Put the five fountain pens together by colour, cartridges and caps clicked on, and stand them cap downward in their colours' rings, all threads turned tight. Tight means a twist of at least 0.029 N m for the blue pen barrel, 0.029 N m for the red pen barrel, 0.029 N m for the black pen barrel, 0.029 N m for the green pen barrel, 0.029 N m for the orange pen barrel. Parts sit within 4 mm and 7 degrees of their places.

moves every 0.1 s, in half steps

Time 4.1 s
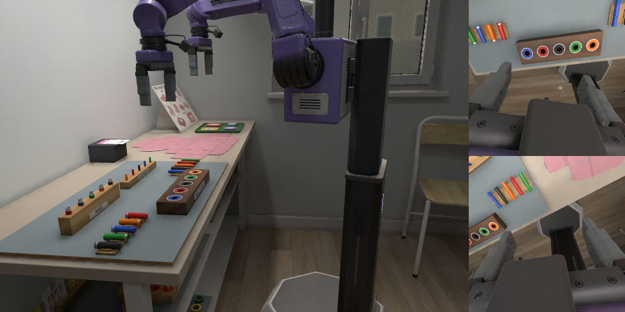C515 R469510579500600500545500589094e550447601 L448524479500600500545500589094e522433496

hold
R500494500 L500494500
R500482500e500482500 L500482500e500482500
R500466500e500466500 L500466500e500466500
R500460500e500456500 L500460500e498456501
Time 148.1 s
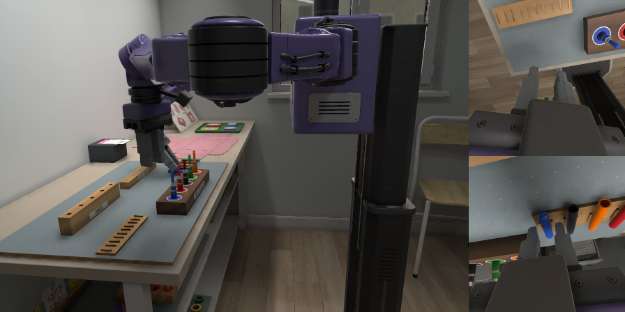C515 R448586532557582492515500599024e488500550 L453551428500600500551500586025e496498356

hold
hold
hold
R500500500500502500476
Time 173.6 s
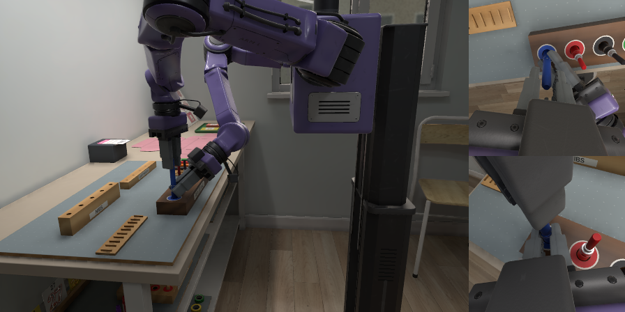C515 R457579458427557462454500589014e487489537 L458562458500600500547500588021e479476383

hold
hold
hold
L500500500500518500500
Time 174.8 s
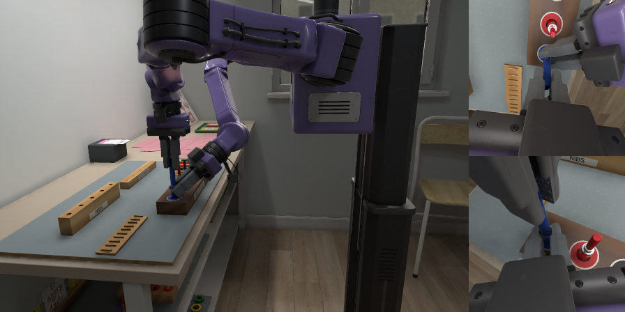C515 R457579458427557462454500589014e487489537 L458562458500600500596500471011e478485379

L500500500500642500500e501534490
L500500500500642500500
L500500500500644500500e499534496
L500500500500644500500
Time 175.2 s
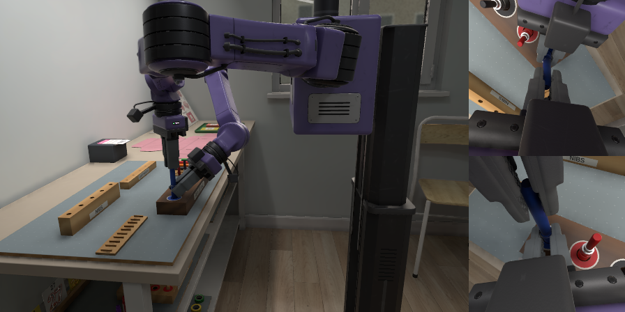C515 R457579458427557462454500589014e487489537 L458562458500600500544500410011e478491378

L500500500500644500500e502536492
L500500500500642500500
Re500502500 L500500500500642500500e502534496
L500500500500642500500
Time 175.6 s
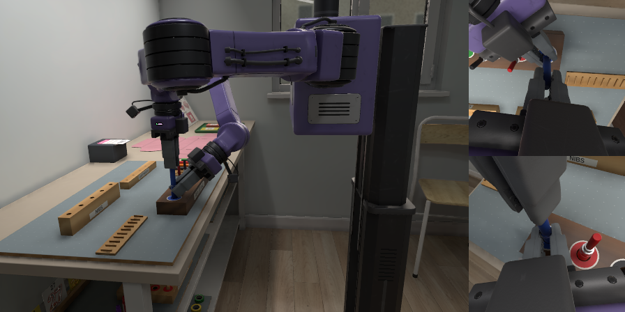C515 R457579458427557462454500589014e487489537 L458562458500600500464500407011e478496377

L500500500500644500500e502532499
L500502500500644500500
L500500500500644500500e504534495
L500500500500642500500
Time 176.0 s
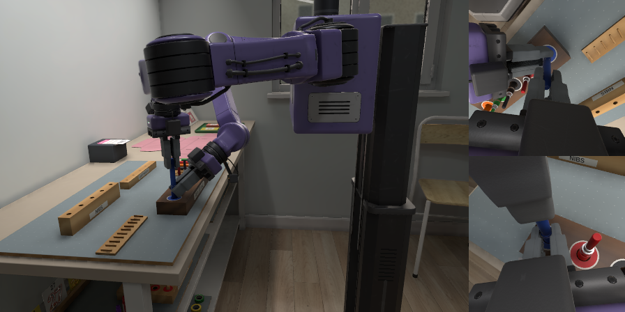C515 R457579458427557462454500589014e487489537 L458562458500600500407500463011e478501377

L500500500500642500500e506532494
L500500500500626500500
L500500500500584500500
hold
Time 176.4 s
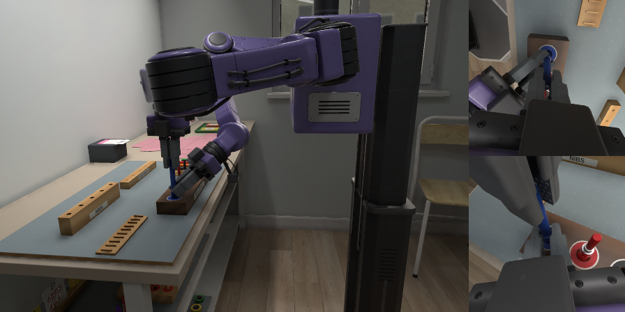C515 R457579458427557462454500589014e487489537 L458562458500600500404500527011e479505377

L500500500500512500500
hold
hold
L500500500500500500510
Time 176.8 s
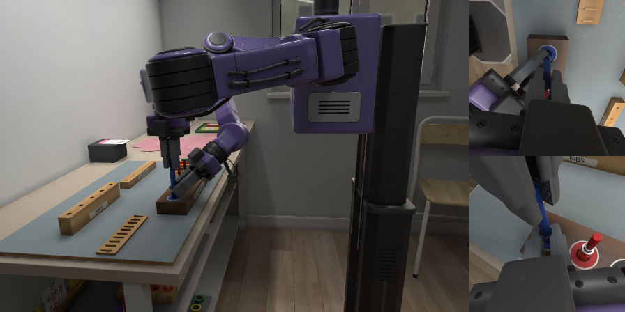C515 R457579458427557462454500589014e487489537 L458562458500600500405500530014e479505377

hold
L500500500500496500500
L500500500500464500500
L500500500500424500500e499488498
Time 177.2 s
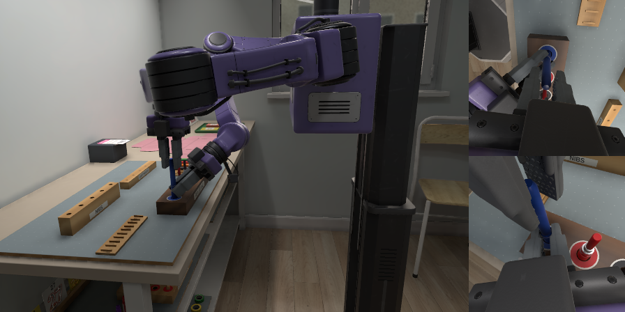C515 R457579458427557462454500589014e487489537 L457562458500600500402500521021e479505377

L500500500500388500500
L500500500500370500500e497478502
L500498500500366500500
L500500500500366500500e499474498
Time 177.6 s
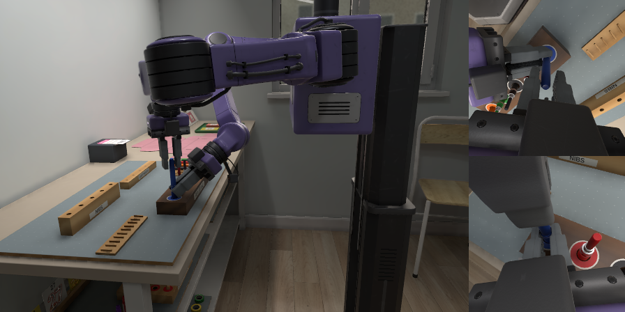C515 R457579458427557462454500589014e487489537 L457562458500600500413500451021e479501377

L500500500500366500500
L500500500498366501500e496474505
L501498502498364501500
L501500502500366500500e497476507
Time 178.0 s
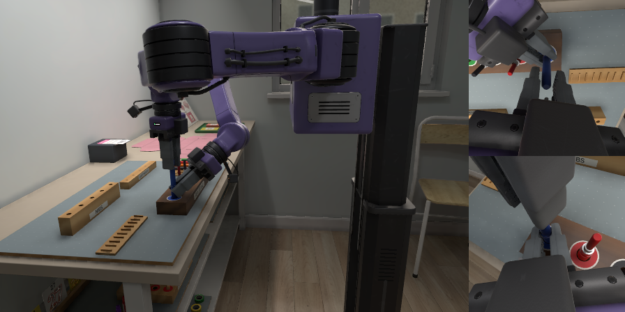C515 R457579458427557462454500589014e487489537 L458562458500600500472500404021e478497377

L500500500500366500500
L500500500500366500500e499476503
L500498500500364500500
L500498500500364500500e498474508
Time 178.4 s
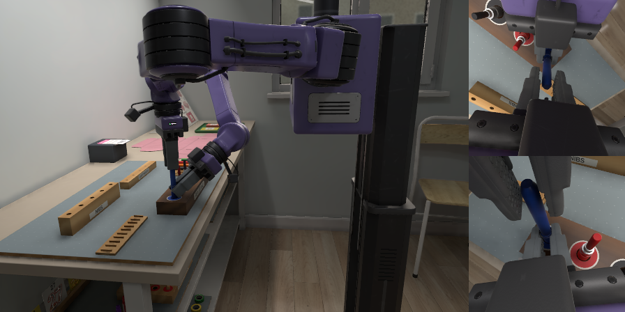C515 R457579458427557462454500589014e487489537 L457562458500600500547500412021e478492378

L500500500500366500500
L500500500500366500500e501472504
L500500500500366500500
L503500501500366500500e501468509
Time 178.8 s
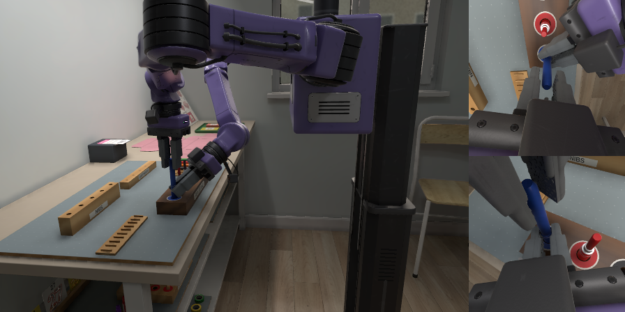C515 R457579458427557462454500589014e487489537 L457562458500600500595500470021e478487379

L500500500500366500500e501468509
L500500500500366500500
L500500500500366500500e502466511
L500498500499366498500e502468513
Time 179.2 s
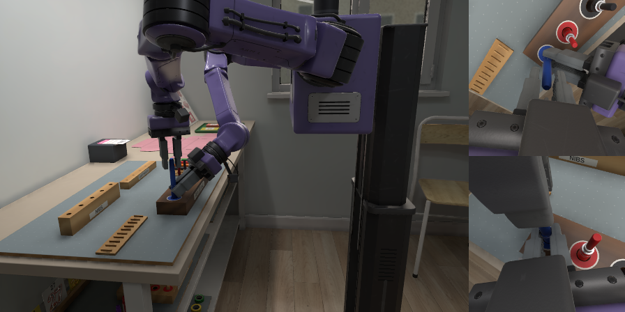C515 R457579458427557462454500589014e487489537 L457562458500600500589500545021e478481381

L502500499499366498500
L500500500500364500500e503466515
L500500500500364500500
L500498500500368500500e504468514
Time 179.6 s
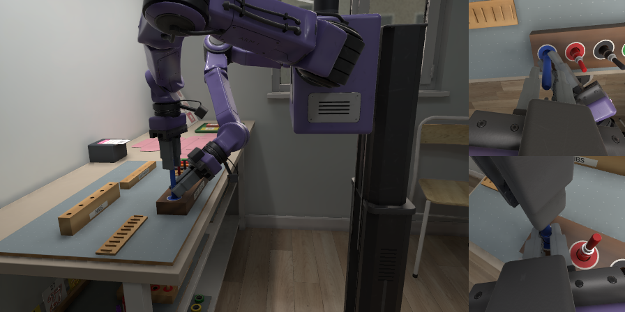C515 R457579458427557462454500589014e487489537 L458562458500600500532500595021e479475383

L500498500500400500500
hold
hold
L500500500500496500485
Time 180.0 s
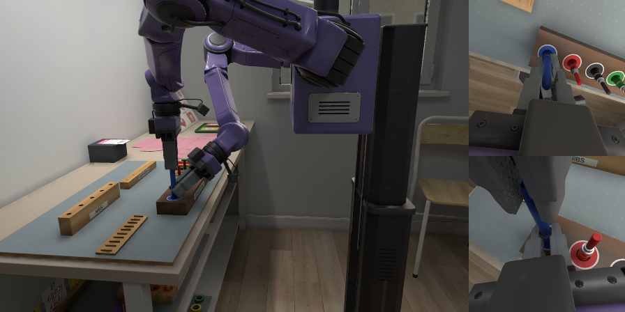C515 R457579458427557462454500589014e487489537 L457562458500600500498500600021e479472385

hold
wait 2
L500500500500504500500
L500500500500536500500
L500500500500576500500e497522488
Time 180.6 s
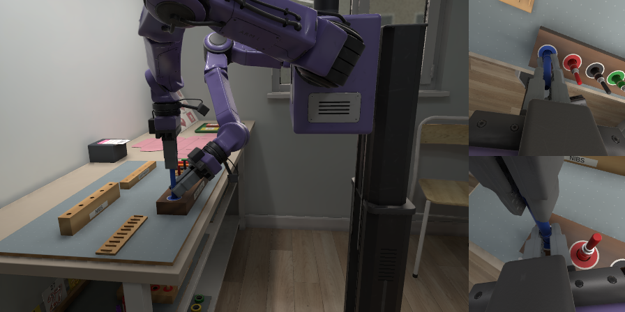C515 R457579458427557462454500589014e487489537 L457562458500600500502500600011e479472385

L500500500500612500500
L500500500502628499500e495540482
L500500500502634499500
L500500500500634500500e498538482
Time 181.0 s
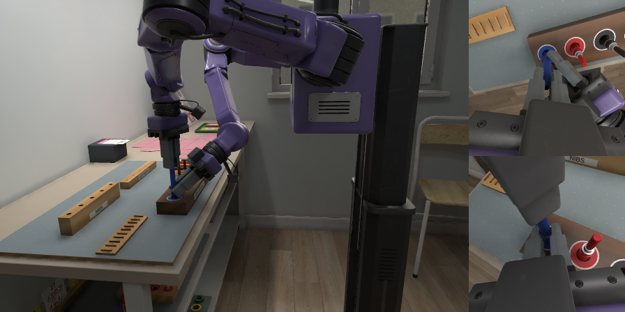C515 R457579458427558462454500589014e487489537 L457562458500600500564500577011e478478382

L500500500500634500500
L500500500500634500500e498536487
L500500500500636500500
L500500500500636500500e497536492
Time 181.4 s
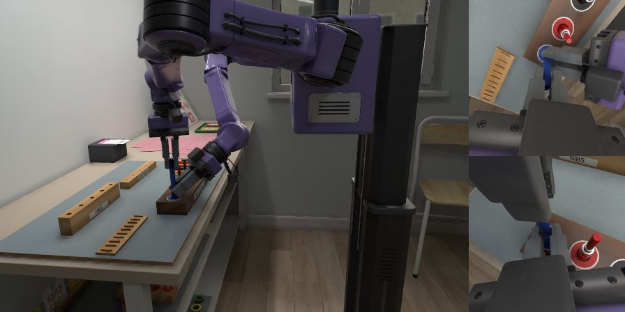C515 R457579458427558462454500589014e487489537 L457562458500600500599500510011e478483380

L500500500500634500500
L500500500500634500500e499536491
L500500500500634500500
L500500500500634500500e500534493
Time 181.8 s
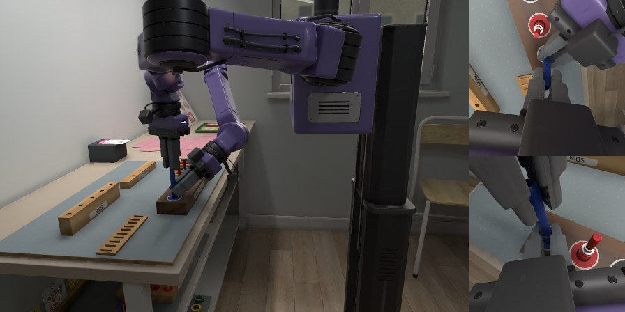C515 R457579458427557462454500589014e487489537 L457562458500600500578500438011e478489378

L500500500500634500500
L500500500500634500500e502532492
L500500500500636500500
L500500500500634500500e499532496
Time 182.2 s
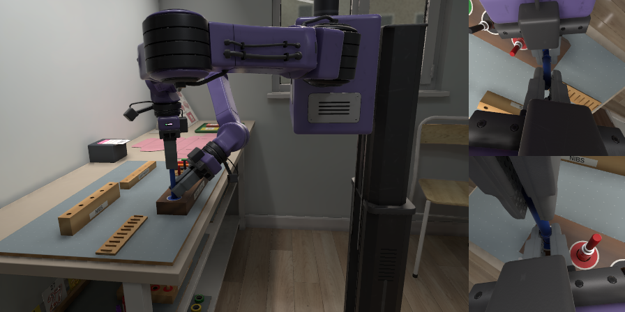C515 R457579458427557462454500589014e487489538 L458562458500600500512500401011e478494378

L500500500500634500500
L500500500500634500500e502532496
L500502500500636500500
L500502500500636500500
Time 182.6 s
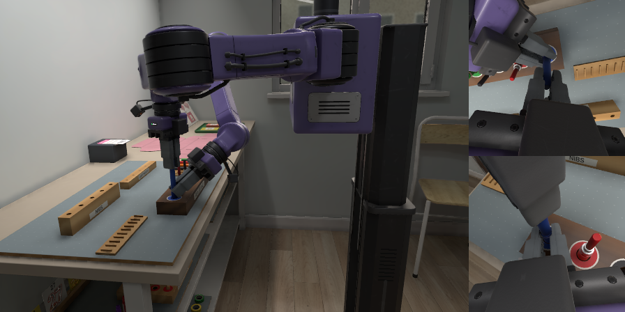C515 R457579458427557463454500589014e487489537 L457562458501600500440500420012e478499377

L500502500500636500500e504528495
L500502500500636500500
L502502499500634500500e506532494
L502502499500632500500
